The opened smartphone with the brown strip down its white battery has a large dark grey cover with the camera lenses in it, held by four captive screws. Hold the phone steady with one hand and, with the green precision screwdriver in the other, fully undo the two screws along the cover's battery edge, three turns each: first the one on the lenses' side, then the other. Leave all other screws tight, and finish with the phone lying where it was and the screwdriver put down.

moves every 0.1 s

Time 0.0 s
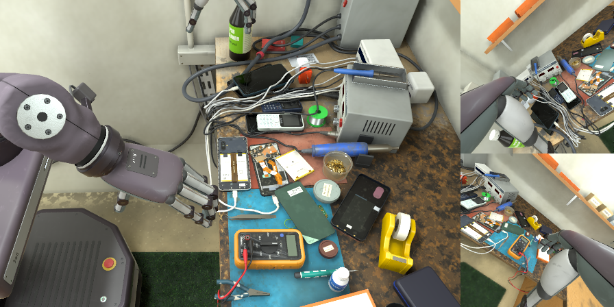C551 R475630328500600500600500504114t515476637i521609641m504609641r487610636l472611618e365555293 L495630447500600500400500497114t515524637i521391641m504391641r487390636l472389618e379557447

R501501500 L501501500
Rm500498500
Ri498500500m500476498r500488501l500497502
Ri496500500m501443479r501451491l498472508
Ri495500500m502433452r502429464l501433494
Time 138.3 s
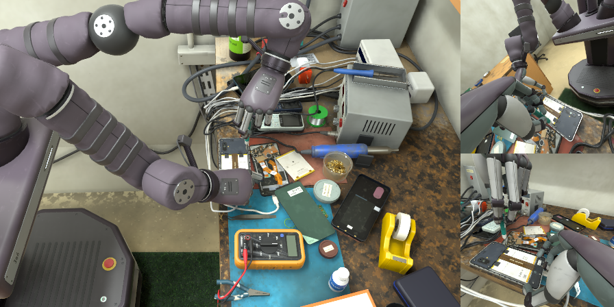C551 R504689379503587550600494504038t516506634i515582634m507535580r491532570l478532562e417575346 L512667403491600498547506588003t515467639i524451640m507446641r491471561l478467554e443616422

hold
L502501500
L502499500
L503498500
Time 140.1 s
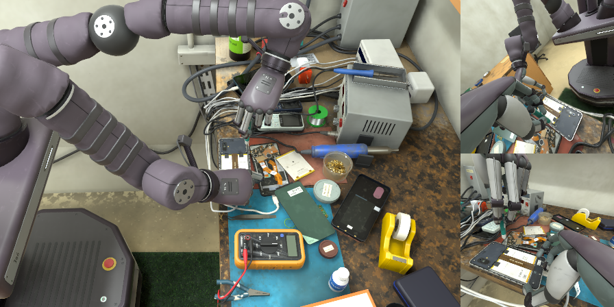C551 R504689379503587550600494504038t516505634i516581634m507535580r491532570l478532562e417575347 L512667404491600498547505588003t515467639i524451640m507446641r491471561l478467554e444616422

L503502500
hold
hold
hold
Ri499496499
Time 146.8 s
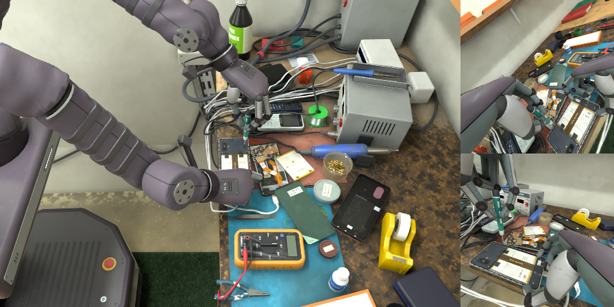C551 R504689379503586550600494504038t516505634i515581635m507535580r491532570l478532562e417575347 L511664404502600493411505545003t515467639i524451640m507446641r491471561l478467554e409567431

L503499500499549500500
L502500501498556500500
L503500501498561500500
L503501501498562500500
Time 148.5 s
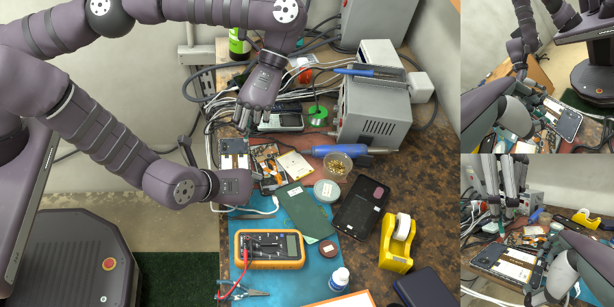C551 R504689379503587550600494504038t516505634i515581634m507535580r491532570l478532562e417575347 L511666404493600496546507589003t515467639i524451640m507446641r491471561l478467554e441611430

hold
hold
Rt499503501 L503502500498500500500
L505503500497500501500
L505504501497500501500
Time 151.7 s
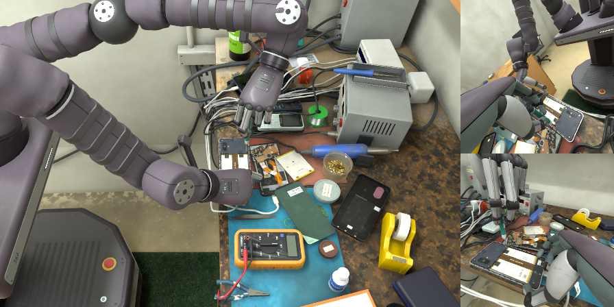C551 R504689379503587550600494504038t516505634i515582635m507535580r491532570l478532562e417575347 L512667404492599493546510588003t515467639i524451640m507446641r491471561l478467554e442614429

L502500500
L502498500
hold
hold
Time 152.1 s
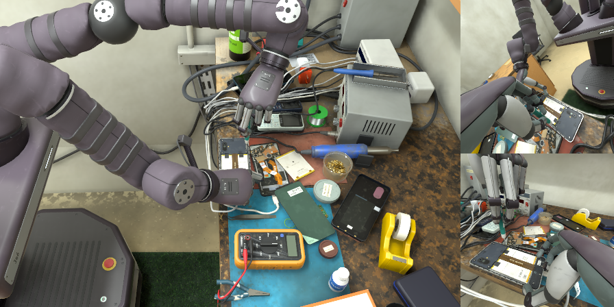C551 R504689379503587550600494504038t516505634i515581635m507535580r491532570l478532562e417575346 L512667404492599493546510588003t515467639i524451640m507446641r491471561l478467554e442614429

L502501500
Ri500496499 L502503500
L502504500
L502504500
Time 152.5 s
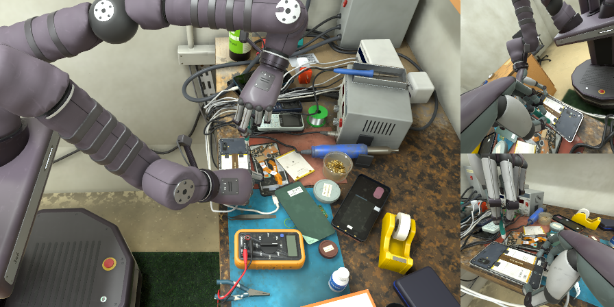C551 R504689379503587550600494504037t516506634i515581635m507535580r491532570l478532562e417575347 L512667404492599493546510588003t515467639i524451640m507446641r491471561l478467554e442614429

hold
L502503500
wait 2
Ri500495499
hold
L502503500500498500500
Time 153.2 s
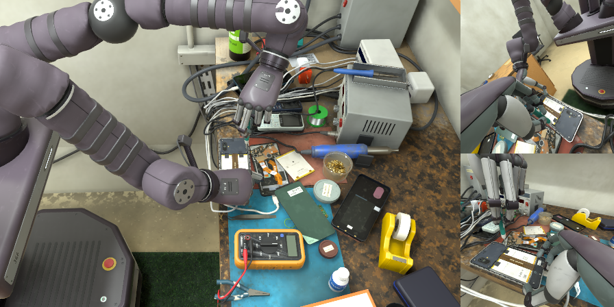C551 R504689379503587550600494504037t516506634i515582635m507535580r491532570l478532562e417575346 L512667404492599493546510588003t515467639i524451640m507446641r491471561l478467554e442614429

L502504500500492500500
L502503500500485500500
L501503501500479500500
L500503500500477500500
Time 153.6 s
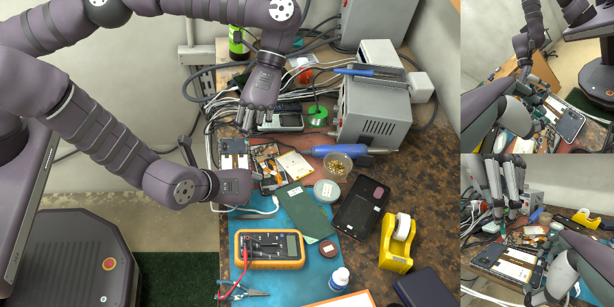C551 R504689379503587550600494504037t516506634i515582635m507535580r491532570l478532562e417575346 L512667404493599492532510594003t515467639i524451640m507446641r491471561l478467554e439607437

Ri501495498 L500503501500474501500
L500504500500472501500
L500503501500469501500
Ri500495499 L499503501500467500500
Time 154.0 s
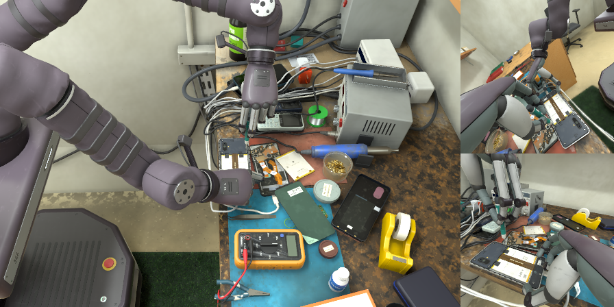C551 R504689379503587550600494504038t517506634i516582634m507535580r491532570l478532562e418575346 L512667404495599491499509600003t515467639i524451640m507446641r491471561l478467554e431596445

L499503500500465500500
L499504500500463500500
L499504499500461500500
L499503500500461500500
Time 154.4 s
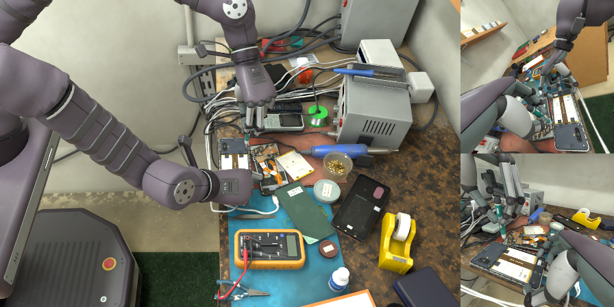C551 R504689379503587550600494504038t516505634i515582634m507535580r491532570l478532562e418575346 L511667404500599489455509589003t515467639i524451640m507446641r491471561l478467554e421583448

Ri500494500 L499503500500464500500
Rt499503501 L500503499500468501500
L500504499500473501500
L500504498501476500500
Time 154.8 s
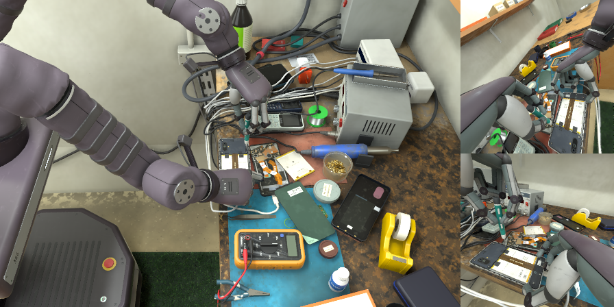C551 R504689379503587550600494504038t516505634i515581635m507535580r491532570l478532562e418575346 L511667404503599490423509564003t515467639i524451640m507446641r491471561l478467554e413573441

L500504499501479500500
L500503498501481500500
L501504500500482501500
Rt498503500 L501504499500484501500
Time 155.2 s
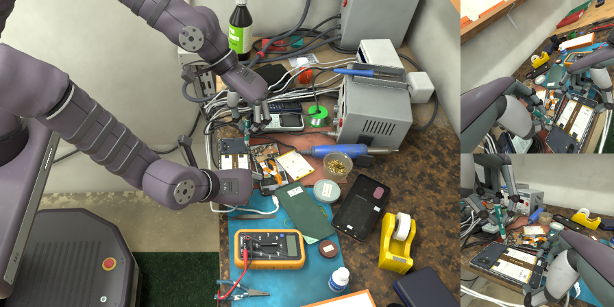C551 R504689379503587550600494504038t517505634i515581635m507535580r491532570l478532562e418575346 L511667404505599491410509543003t515467639i524451640m507446641r491471561l478467554e410568432

L500504499501485500500
L500504498501486500500
Ri499495499 L500504498501486500500
L501504500500486501500
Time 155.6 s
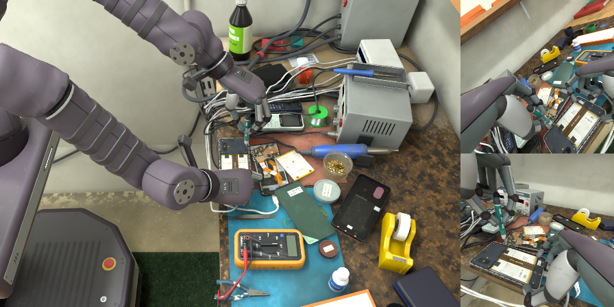C551 R504689379503587550600494504038t516505634i515581635m507535580r491532570l478532562e418575346 L511667403507599492404509526003t515467639i524451640m507446641r491471561l478467554e408566421

L501504499500486501500
Ri500495499 L501504499501486501500
L501504498501486501500
Ri501495499 L500504498501485501500
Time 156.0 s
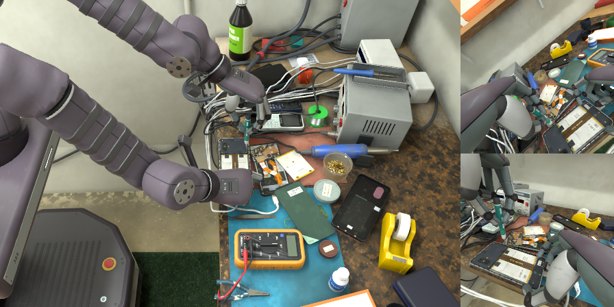C551 R504688379503586550600494504038t516505634i514581635m507535580r491532570l478532562e418575346 L511667403508599493401508509003t515467639i524451640m507446641r491471561l478467554e406565408

L501504499501485501500
L501504498501485501500
Rt498503499 L500504498501485500500
L500504499500485500500
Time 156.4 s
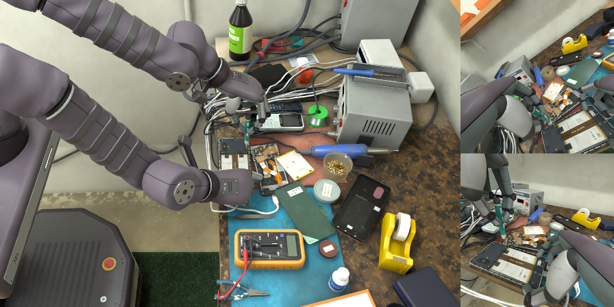C551 R504689379503587550600494504038t517505634i515581635m507535580r491532570l478532562e418575346 L511667403508600495401508490003t515467639i524451640m507446641r491471561l478467554e405568393

L501504499500484501500
Rt498503500 L501504499500483501500
L501504498501482501500
Ri500496499 L501504498501484501500e494518464
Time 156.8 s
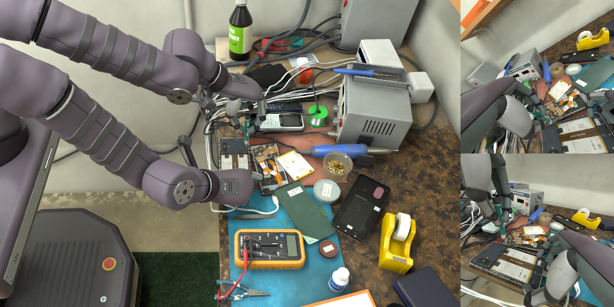C551 R504689379503586550600494504037t517506634i515581635m507535580r491532570l478532562e418575346 L511667403509600497405508470003t515467639i524451640m507446641r491471561l478467554e403574378

hold
L500504499500494500500e496502494
L500504500500493500500e496501495
hold
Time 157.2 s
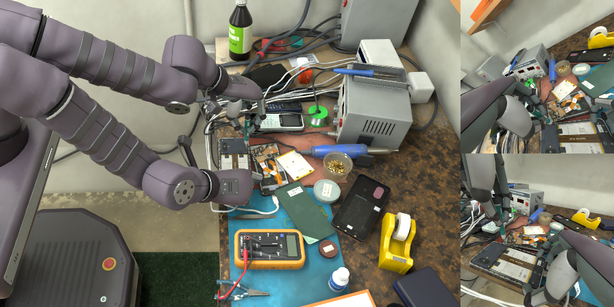C551 R504689379503586550600494504038t517505634i515581634m507535580r491532570l478532562e418575346 L511667403509600498409508459003t515467639i524451640m507446641r491471561l478467554e402577374

L501504499500495501500e498499498
L501504499500496501500e498498500
R501501500 L501501500500500500500e497498499
hold
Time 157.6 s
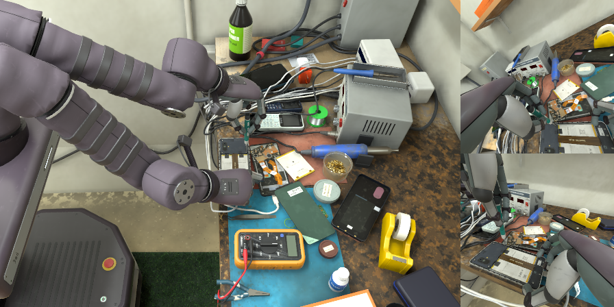C551 R504689379503587550600494504038t517505634i515582634m507535580r491532570l478532562e418575347 L511667403509600498411508455003t515467639i524451640m507446641r491471561l478467554e402577373

hold
hold
L501502500
Ri501495499
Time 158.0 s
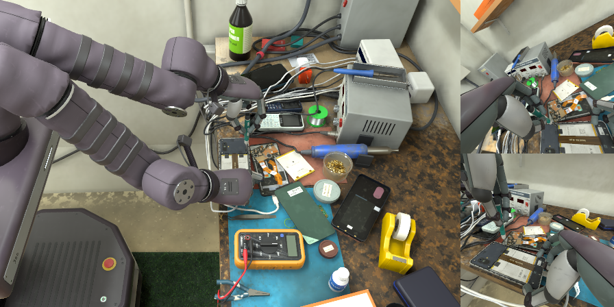C551 R504688379503587550600494504038t516506634i515581634m507535580r491532570l478532562e418575347 L511667403510600498410508457003t515467639i524451640m507446641r491471561l478467554e402577373

L501500500
L501496500
L502492500500510501500
Ri500496500 L502489500501524501500
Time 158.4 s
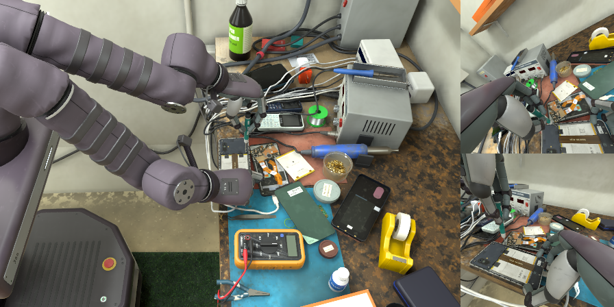C551 R504688379503586550600494504036t516506634i516581634m507535580r491532570l478532562e417574347 L511665403509600498407507463003t515467639i524451640m507446641r491471561l478467554e402575375

Rt499502500 L501491501501534500500
Ri499497500 L501495502500537500500
L501498501500535500500
Rt498501501 L501499502499533499500
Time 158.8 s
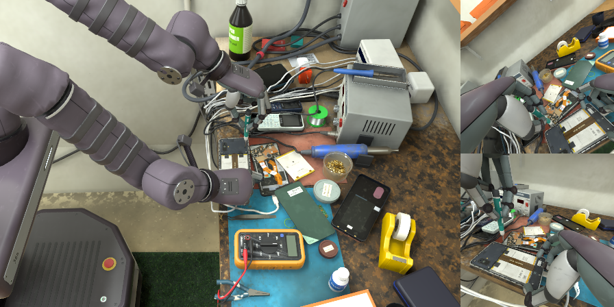C551 R504688379503586550600494504036t516507634i515580634m507535580r491532570l478532562e417574347 L511664403507600496400507506003t515467639i524451640m507446641r491471561l478467554e404564403

L502499501499532499500e506498581
R501503500t499500501 L502499502499532499500
Rt498500500 L503499501499533500500e510513563
Ri500498500 L502499501499534500500
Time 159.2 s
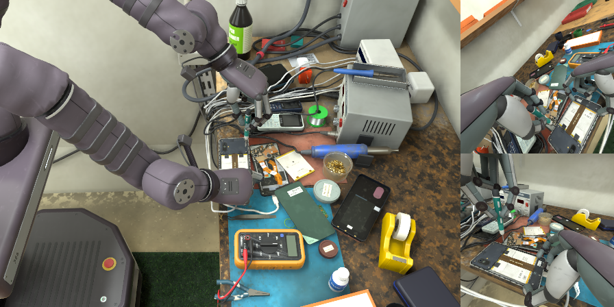C551 R504688379503586550600494504037t516506634i515580635m507535580r491532570l478532562e417574346 L511663404505600494411507545003t515467639i524451640m507446641r491471561l478467554e407566429

L503499500499538500500
Rt498500500 L502501500499545500500
L504501501498552501500
Ri500499500 L504501500498559501500
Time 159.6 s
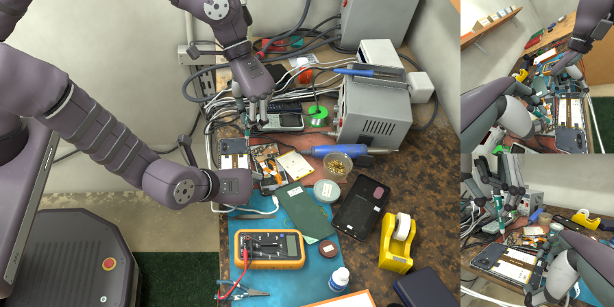C551 R504688379503586550600494504037t515506634i515580635m507535580r491532570l478532562e417575346 L511663403501600492449507586003t515467639i524451640m507446641r491471561l478467554e416577445

L505502501498563501500
L504506500498563501500
L503509500499558501500
L502510499499549501500e543561459
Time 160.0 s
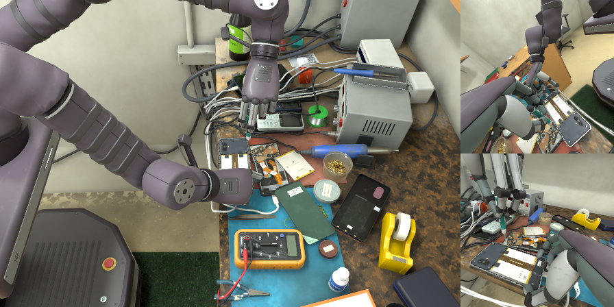C551 R504688379503587550600494504037t515506634i515580635m507535580r491532570l478532562e417574346 L512663404496600493522508597003t515467639i524451640m507446641r491471561l478467554e434599443

Ri500500499 L502509499500538502500e531553456
L501508500500522502500e519533468
Le508514483
hold
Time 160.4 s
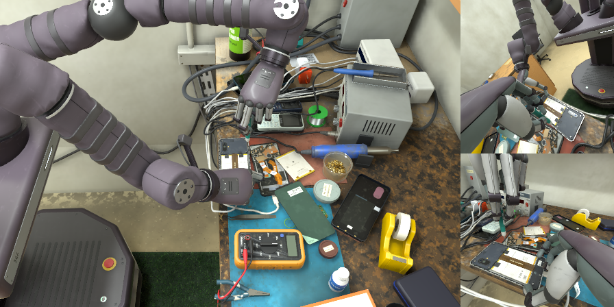C551 R504688379503587550600494504037t515506634i515581634m507535580r491532570l478532562e417574346 L512665404493600494546509588003t515467639i524451640m507446641r491471561l478467554e442613431

hold
Ri500500501
hold
hold
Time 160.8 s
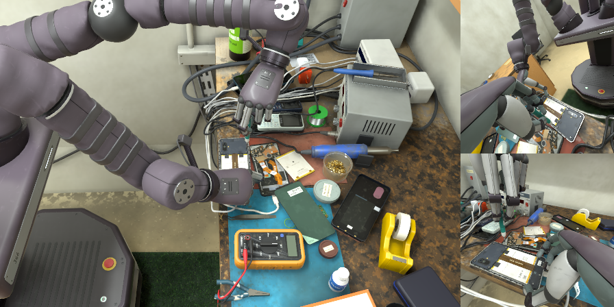C551 R504688379503586550600494504037t515506634i515581635m507535580r491532570l478532562e417574346 L512665404492600494546509588003t515467639i524451640m507446641r491471561l478467554e442614430

L501504499
Ri500501500 L500506499
L500507499
L501506499
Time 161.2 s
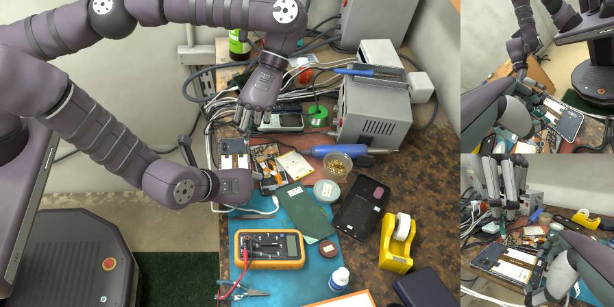C551 R504688379503587550600494504037t515506634i515581635m507535580r491532570l478532562e417574346 L512667404492600494546509588003t515467639i524451640m507446641r491471561l478467554e442613432

Rt498499500
L502503500
hold
hold
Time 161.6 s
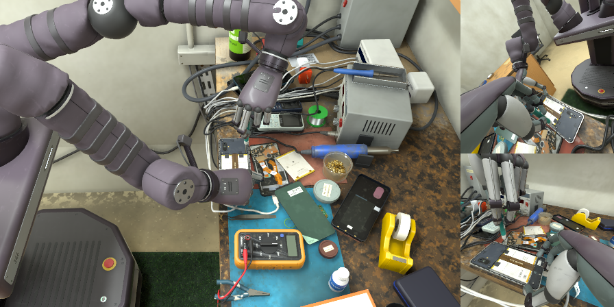C551 R504688379503587550600494504039t515505634i515582635m507535580r491532570l478532562e417575346 L511667404492600494546509588003t515467639i524451640m507446641r491471561l478467554e442613432

hold
hold
L502500500
L502498500
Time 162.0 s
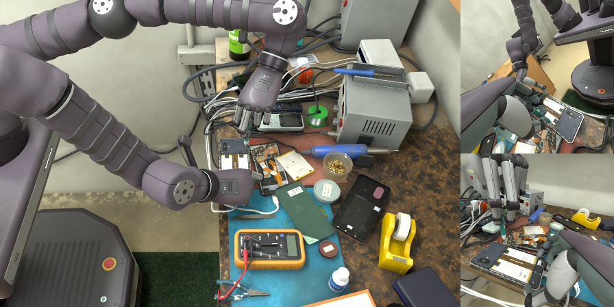C551 R504689379503587550600494504039t515504634i515582635m507535580r491532570l478532562e417575346 L511667404492600494546509588003t515467639i524451640m507446641r491471561l478467554e442613432

Rt499501500
hold
hold
Ri500499500 L503502500
L503503500
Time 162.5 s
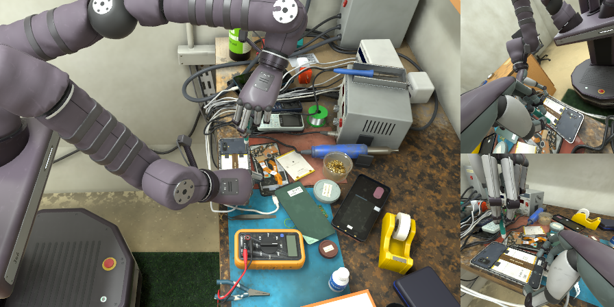C551 R504688379503587550600494504039t515504634i515582635m507535580r491532570l478532562e417575346 L512666404492600494546509588003t515467639i524451640m507446641r491471561l478467554e442613432

L502504499
hold
hold
L502502500
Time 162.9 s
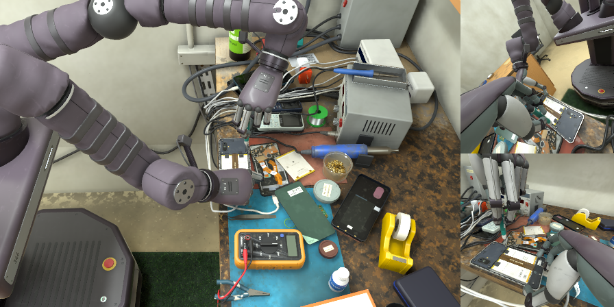C551 R504688379503587550600494504039t515504634i515582635m507535580r491532570l478532562e417575346 L512667403492600494546509588003t515467639i524451640m507446641r491471561l478467554e442613432

hold
hold
L502502500
Rt499502500 L502503500
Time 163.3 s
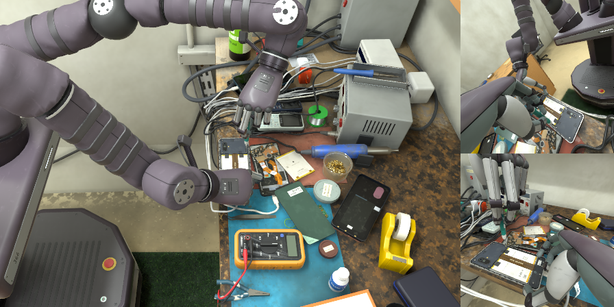C551 R504689379503587550600494504039t515504634i515582635m507535580r491532570l478532562e417575346 L512667404492600494546509588003t515467639i524451640m507446641r491471561l478467554e442613432

L502503500500496500500
L502503500500489500500
L502503501500482500500
L500503501500478499500
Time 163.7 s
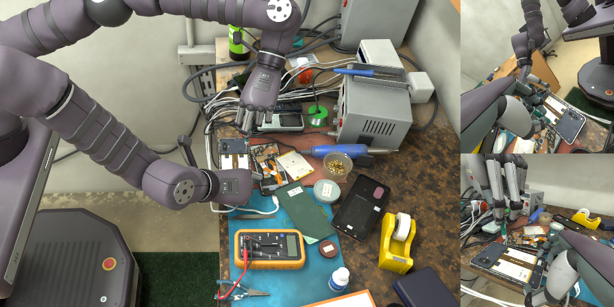C551 R504688379503587550600494504038t515505634i515582635m507535580r491532570l478532562e417575346 L512667403494600493533509594003t515467639i524451640m507446641r491471561l478467554e439609437

L499503501499476499500
Ri500498499 L499503501499474499500
L500502501499472499500
L499502501499470499500
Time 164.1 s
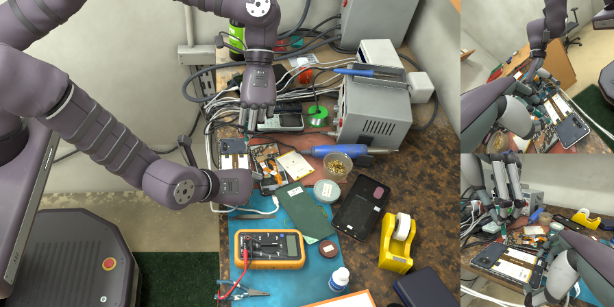C551 R504688379503587550600494504038t515505634i515582634m507535580r491532570l478532562e417575346 L511667404497600491501509600003t515467639i524451640m507446641r491471561l478467554e431598447

Rt499502499 L499503500499469499500
L499503500499467499500
L499503499499466499500
L499503499499464499500
